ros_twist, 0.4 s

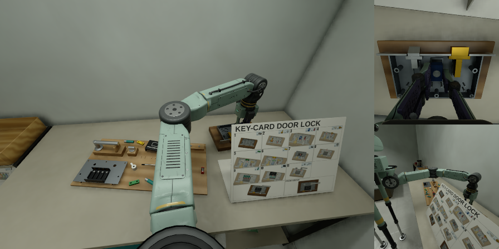R 747 -332 839, -1 0 -100, -9 100 0, 21. Base. Camera 239 -9 1348, 74 -8 -66, -10 -99 0

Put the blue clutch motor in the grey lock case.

twist: {linear: {x: 0.000, y: 0.000, z: -0.040}, angular: {x: 0.00, y: 0.02, z: 0.00}}
gripper: {position: 0.011}
cmd_vel: {linear: {x: 0.000, y: 0.000}, angular: {z: 0.000}}
